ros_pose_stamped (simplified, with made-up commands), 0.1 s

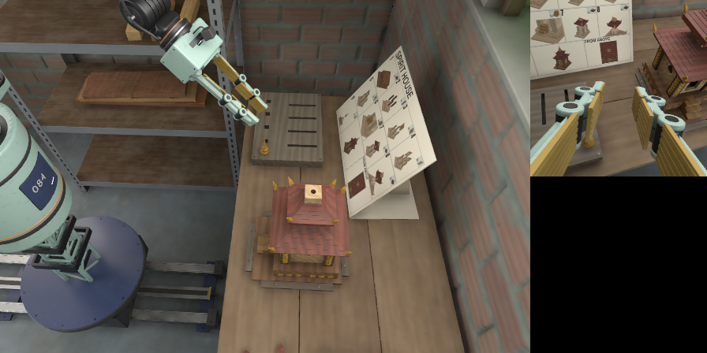R 724 127 255, 70 -27 -66, -36 -93 0, 40. Camera 812 -578 941, -5 59 -81, 100 6 -2
pose: {position: {x: 0.7245, y: 0.1270, z: 0.2550}, orientation: {x: 0.895, y: -0.168, z: 0.406, w: 0.074}}
gripper: {position: 0.0397}

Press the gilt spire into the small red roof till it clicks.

pose: {position: {x: 0.7091, y: 0.1619, z: 0.2181}, orientation: {x: 0.891, y: -0.198, z: 0.400, w: 0.086}}
